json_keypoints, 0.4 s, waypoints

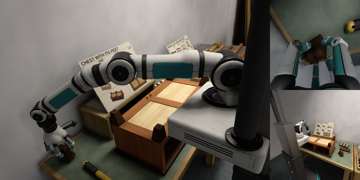R 656 402 799, 4 -11 -99, -32 94 -12, 32, tips 0 -25 146, 37 -11 146, 12 21 145, -11 21 145, -34 -10 146. Base. Camera -134 651 1457, 62 -63 -46, -75 -66 -11
{"arm": {"points": [651.4, 415.7, 918.6, 664.1, 377.6, 802.5, 647.4, 427.0, 796.4], "thumb": [0.0, -25.0, 146.2], "index": [36.5, -11.0, 145.8], "middle": [11.6, 20.9, 144.6], "ring": [-11.1, 21.1, 145.3], "little": [-33.5, -10.0, 145.9]}, "base": [0.0, 0.0, 0.000]}

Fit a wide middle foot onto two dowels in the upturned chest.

{"arm": {"points": [651.6, 416.0, 945.6, 661.9, 384.7, 828.7, 649.9, 420.3, 824.2], "thumb": [0.0, -3.1, 134.5], "index": [7.6, -4.0, 132.8], "middle": [5.7, -1.2, 132.6], "ring": [-3.1, -5.0, 130.3], "little": [-4.6, -2.9, 131.9]}}
